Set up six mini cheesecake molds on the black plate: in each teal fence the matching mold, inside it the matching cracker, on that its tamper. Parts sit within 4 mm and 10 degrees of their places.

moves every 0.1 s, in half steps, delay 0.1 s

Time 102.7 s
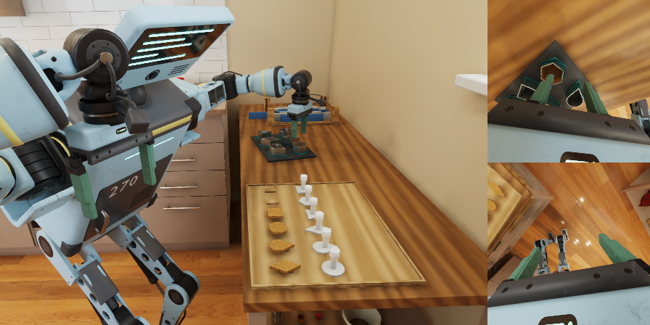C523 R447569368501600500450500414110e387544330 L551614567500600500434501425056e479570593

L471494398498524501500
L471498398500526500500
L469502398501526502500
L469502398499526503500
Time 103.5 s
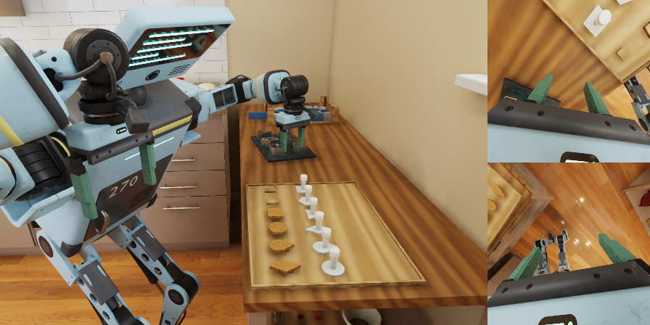C523 R447569368501600500450500414110e387544330 L537612524500600500411500455061e494573586

L471500398500526500500e567512446
L471500398500526500500e568506437
L469500398500528500500
L469500398498526501500
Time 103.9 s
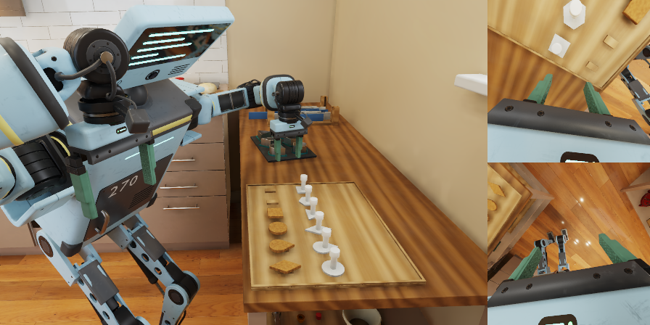C523 R447569368501600500450500414110e387544330 L531612502500600500404500473061e508575573

L469502398498524501500
L469506398500522500500
L470516402500518500500
L469524405498514501500e538512410
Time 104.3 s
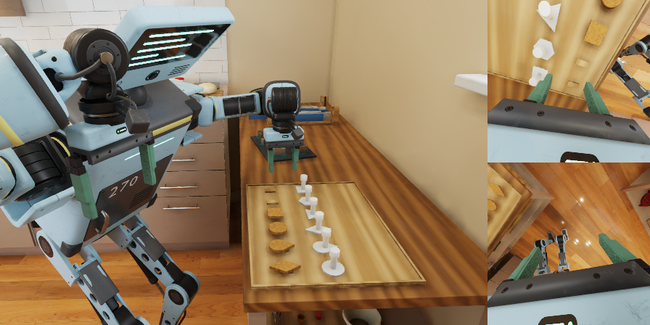C523 R447569369501600500450500414110e387544330 L524613480500600500400500491061e521578555

L473536416e527514421
L477540432
L486536454500502500500
L492522475
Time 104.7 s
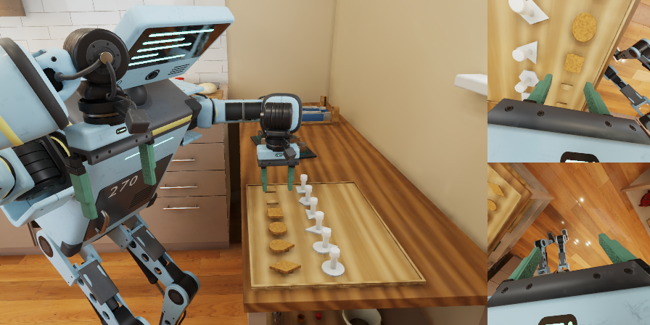C523 R447569368501600500450500414110e387544330 L518620462500600500400500498061e528581537

L496512491
hold
hold
hold
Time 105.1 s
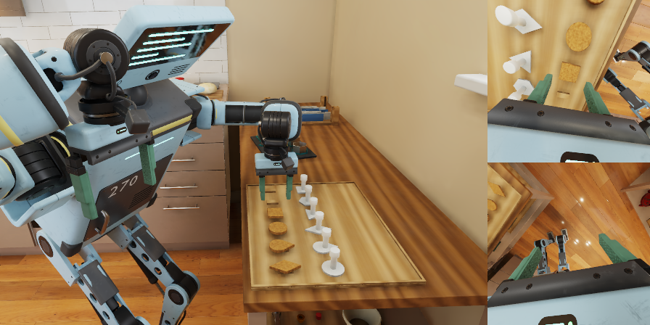C523 R447569369501600500450500414110e387544330 L517623459500600500400500499061e528583534

hold
L500512500500500500497
L500526500
L500544500500502500496
L500554500
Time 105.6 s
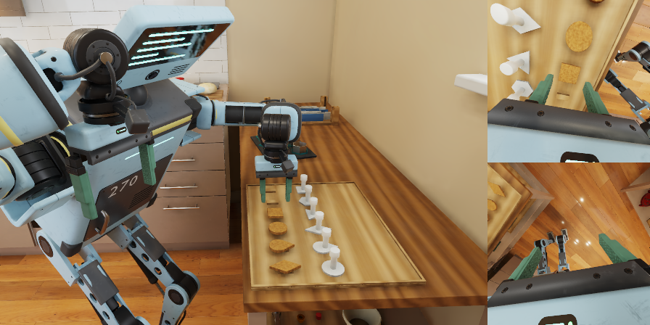C523 R447569368501600500450500414110e387544330 L517626458500600500400500498058e528585534

L500548500500502500497
L500532500
L500514500
hold
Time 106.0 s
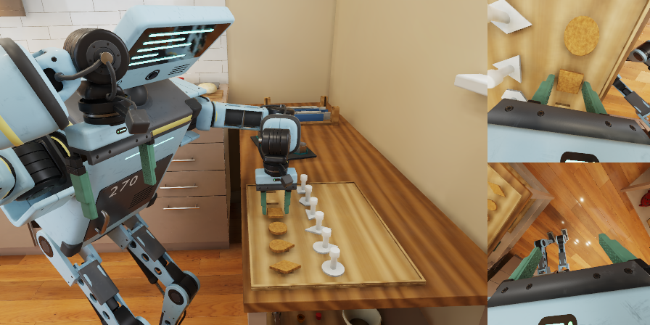C523 R447569368501600500450500414110e387544330 L517635458500600500400500500053e527589535

hold
L500500500500500500497
L500500500500500500496
hold
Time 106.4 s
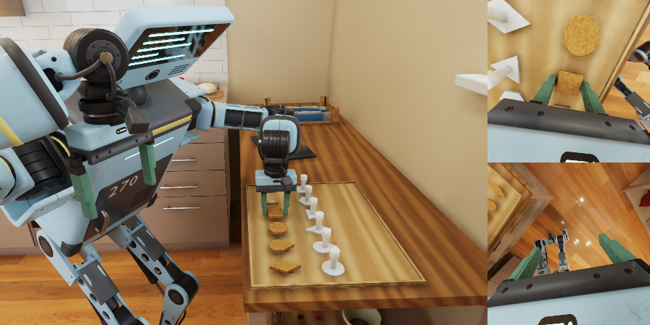C523 R447569368501600500450500414110e387544330 L517636458500600500400500500050e527589535

L500500500500500500497
hold
L500500500500500500497
hold
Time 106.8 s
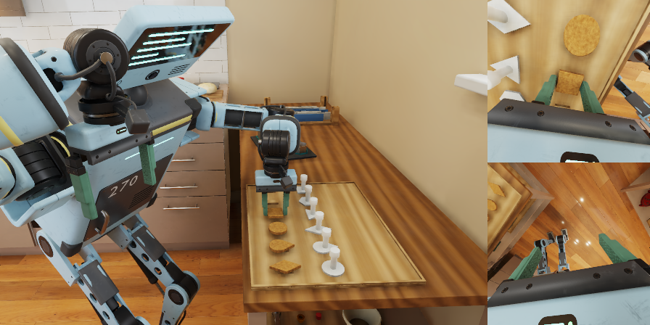C523 R447569368501600500450500414110e387544330 L517636458500600500400500500046e527589535

L500500500500500500497
hold
hold
L500500500500500500496
L500500500500500500509
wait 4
L500486500500500500509
L501468502
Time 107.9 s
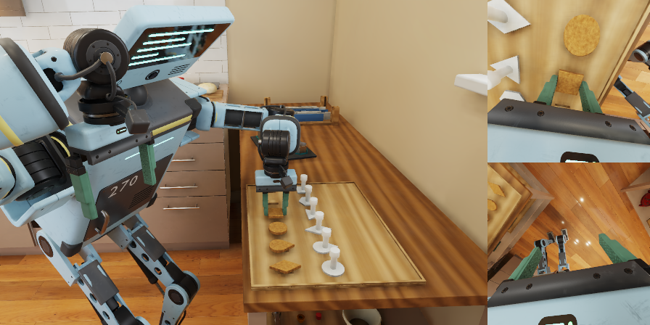C523 R447569368501600500450500414110e387544330 L517636458500600500400500500042e527589535

L503442507
L504422520500498500500
L509418544500496500500e495454536
L513426566501494502500
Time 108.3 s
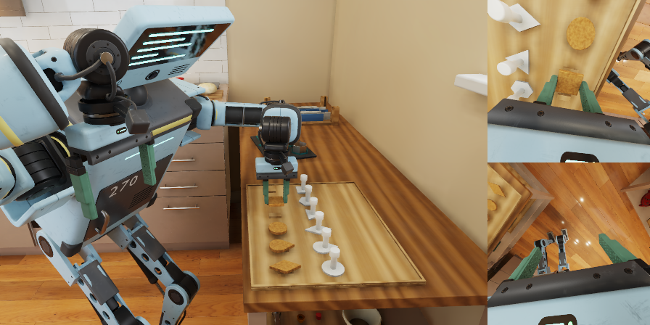C523 R447569368501600500450500414110e387544330 L517624460500600500400500499043e528584536

L517444588501492502500
L520466600500492500500
L522484605500488500500
L523494607503486501500
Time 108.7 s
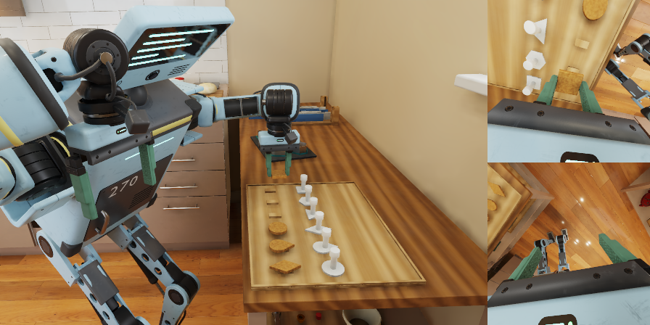C523 R447569368501600500450501414110e387544330 L521612478500600499400500494043e522578553

L523498607503486501500
L520500606500488500500
L521500608500486500500
L521500608502486499500
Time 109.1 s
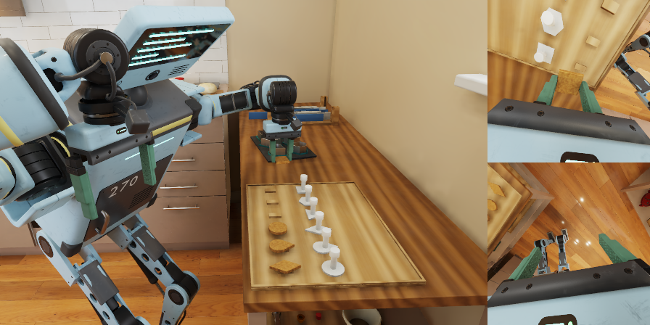C523 R447569368501600500450501414110e387544330 L526611501500600500401500484043e507576574

L523500607502486499500
L523500607500486500500
L523500607500486500500e425488545
L521500608502486499500
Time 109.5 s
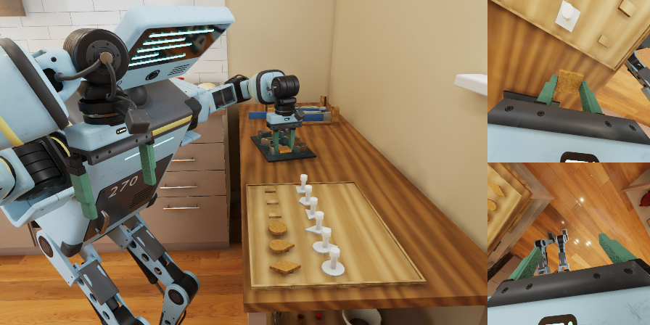C523 R447569368501600500450501414110e387544330 L531612527500600499404499473043e485571590

L521500608502486499500
L521500608502486499500
L520500606502486499500
L521500608502486499500e460500514
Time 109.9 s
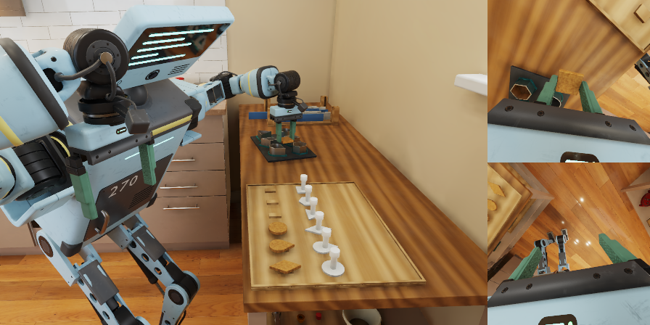C523 R447569368501600500450500414110e387544330 L535612548500600500407500464043e475569595

L523500607500486500500
L524500609500486500500
L521500608503488501500
L521500608502490499500
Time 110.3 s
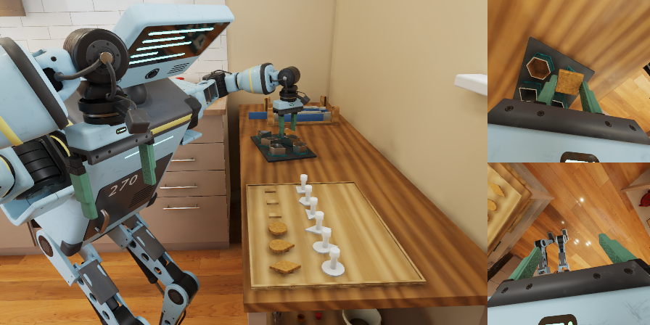C523 R447569368501600500450500414110e386544330 L540612571500600499411499454043e468569597

L520504606502492499500e502502499
L521508603e512508497
L520514595502498499500
L518518585502498499500
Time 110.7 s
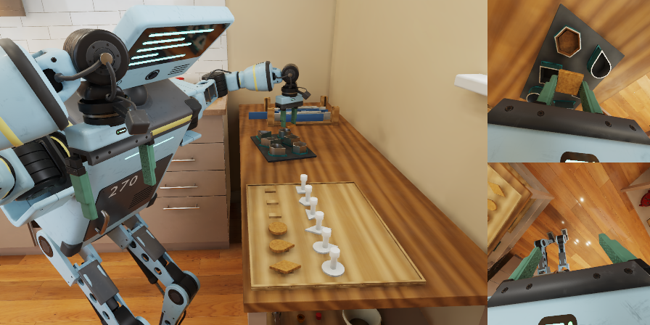C523 R447569368501600500450500414110e387544330 L545612594500600499414499449043e468569597

L513516559
L509512533
L505510513
L501510504
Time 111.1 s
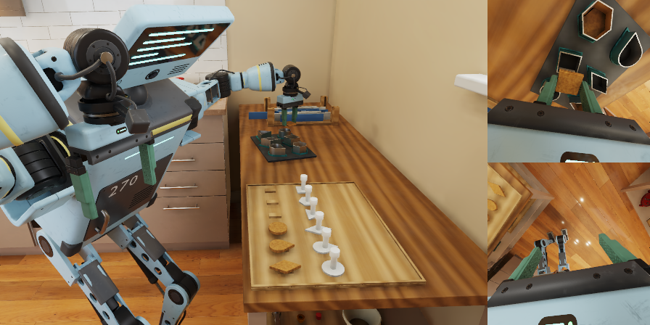C523 R447569369501600500450500414110e386544330 L547616608500600500414500448043e471569596

hold
L500504500
hold
hold
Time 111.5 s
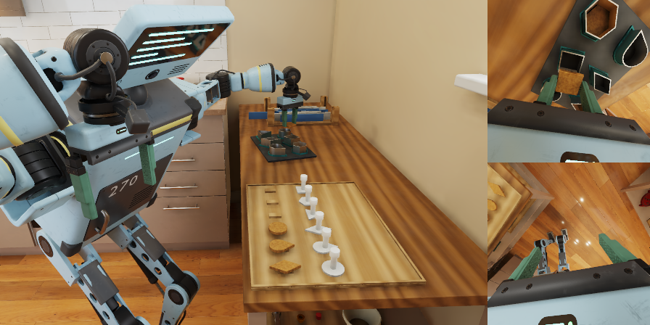C523 R447569368501600500450500414110e386544330 L548617608500600500414500448043e471569596

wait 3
L505508491
L510516483
L513530480
L512540480
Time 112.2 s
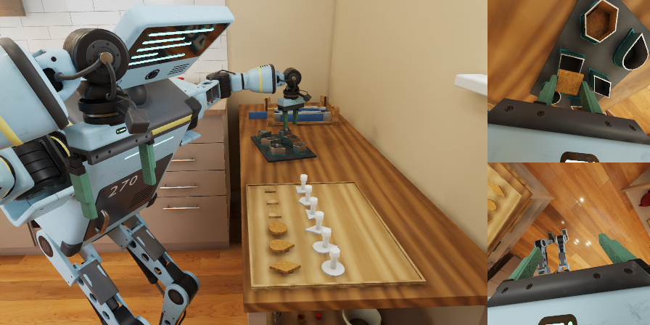C523 R447569368501600500450500414110e387544330 L549619607500600500414500448043e472569596

L508538488
L503530497
L500522500
L500514500e498510501
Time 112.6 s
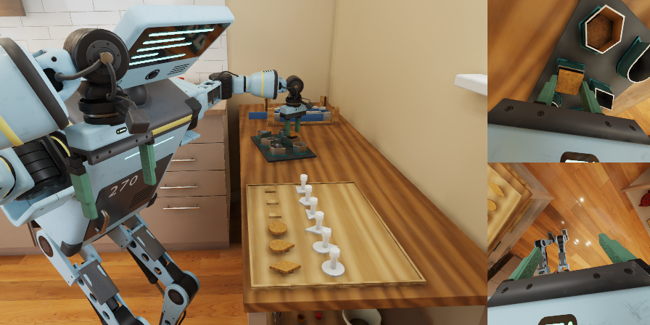C523 R447569368501600500450500414110e387544330 L551627604500600500414500448043e474569595

L500506500e498510501
L500502500e500502500
hold
hold
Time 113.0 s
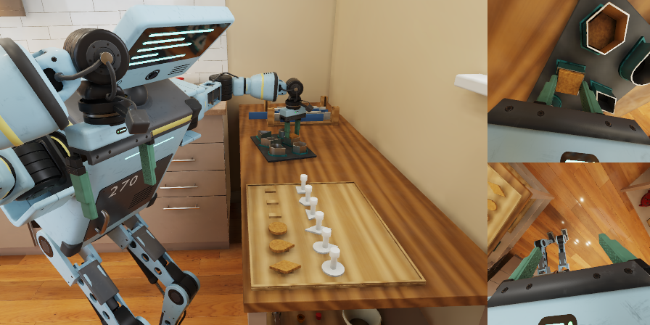C523 R447569368501600500450500414110e387544330 L551629604500600500414500448043e474570595

L500500500500498500510
L500500500500498500509
L500500500500500500500
hold
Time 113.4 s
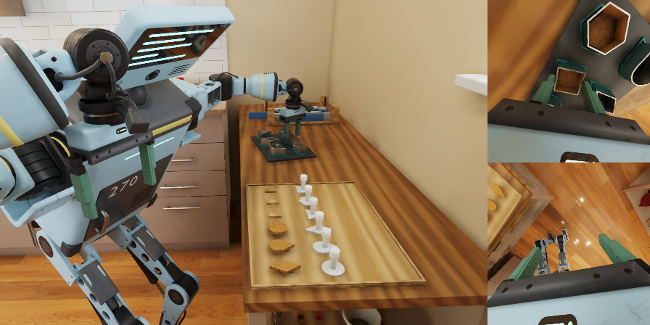C523 R447569368501600500450500414110e387544330 L550629604500600500415500447052e474570595

hold
hold
hold
L499486498
